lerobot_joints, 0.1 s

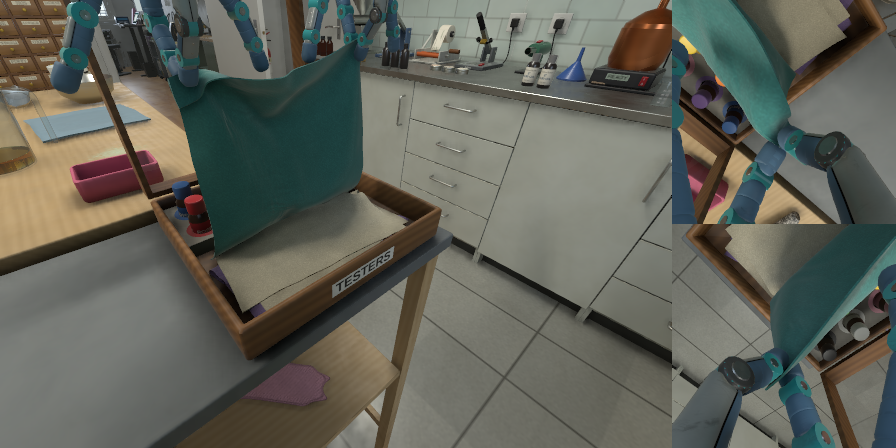R joints 81 57 -65 88 94 -95 31, 512 -265 1095, 0 0 -100, 96 28 0, 0, tips 0 -5 125, 75 0 122, 0 3 127, -76 0 122. L joints 107 12 -87 61 -70 83 -95, 469 -65 1091, 0 0 -100, -96 -28 0, 0, tips 0 4 124, 76 0 122, 0 -8 123, -83 0 119. Torso joints 522. Base. Head -29 35. Camera 154 -42 1132, 72 -39 -58, -48 -88 0
{"right_j1.pos": 80.6, "right_j2.pos": 57.1, "right_j3.pos": -65.0, "right_j4.pos": 88.1, "right_j5.pos": 93.5, "right_j6.pos": -95.4, "right_j7.pos": 31.5, "right_grip.pos": 0, "right_thumb_x.pos": 0.0, "right_thumb_y.pos": -5.1, "right_thumb_z.pos": 124.6, "right_index_x.pos": 74.8, "right_index_y.pos": 0.0, "right_index_z.pos": 121.7, "right_middle_x.pos": 0.0, "right_middle_y.pos": 2.6, "right_middle_z.pos": 126.5, "right_ring_x.pos": -75.7, "right_ring_y.pos": 0.0, "right_ring_z.pos": 121.7, "left_j1.pos": 106.7, "left_j2.pos": 11.8, "left_j3.pos": -87.1, "left_j4.pos": 61.5, "left_j5.pos": -70.3, "left_j6.pos": 82.7, "left_j7.pos": -95.1, "left_grip.pos": 0, "left_thumb_x.pos": 0.0, "left_thumb_y.pos": 4.1, "left_thumb_z.pos": 123.6, "left_index_x.pos": 75.7, "left_index_y.pos": 0.0, "left_index_z.pos": 121.8, "left_middle_x.pos": 0.0, "left_middle_y.pos": -7.7, "left_middle_z.pos": 122.9, "left_ring_x.pos": -83.0, "left_ring_y.pos": 0.0, "left_ring_z.pos": 118.8, "t1.pos": 521.8, "forward.pos": 0.0, "left.pos": 0.0, "turn_left.pos": 0.0, "pan.pos": -28.5, "tilt.pos": 35.4}

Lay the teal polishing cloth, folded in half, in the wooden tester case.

{"right_j1.pos": 79.4, "right_j2.pos": 58.7, "right_j3.pos": -65.7, "right_j4.pos": 91.4, "right_j5.pos": 93.6, "right_j6.pos": -93.7, "right_j7.pos": 32.9, "right_grip.pos": 0, "right_thumb_x.pos": 0.0, "right_thumb_y.pos": 23.6, "right_thumb_z.pos": 102.3, "right_index_x.pos": 74.9, "right_index_y.pos": 0.0, "right_index_z.pos": 121.7, "right_middle_x.pos": 0.0, "right_middle_y.pos": -40.0, "right_middle_z.pos": 89.9, "right_ring_x.pos": -75.3, "right_ring_y.pos": 0.0, "right_ring_z.pos": 122.2, "left_j1.pos": 106.7, "left_j2.pos": 12.1, "left_j3.pos": -88.6, "left_j4.pos": 64.5, "left_j5.pos": -69.9, "left_j6.pos": 80.5, "left_j7.pos": -92.9, "left_grip.pos": 0, "left_thumb_x.pos": 0.0, "left_thumb_y.pos": -22.0, "left_thumb_z.pos": 103.1, "left_index_x.pos": 76.0, "left_index_y.pos": 0.0, "left_index_z.pos": 121.8, "left_middle_x.pos": 0.0, "left_middle_y.pos": 26.4, "left_middle_z.pos": 92.8, "left_ring_x.pos": -85.2, "left_ring_y.pos": 0.0, "left_ring_z.pos": 117.4, "t1.pos": 523.5, "forward.pos": -0.1, "left.pos": 0.0, "turn_left.pos": 0.0, "pan.pos": -28.5, "tilt.pos": 35.4}
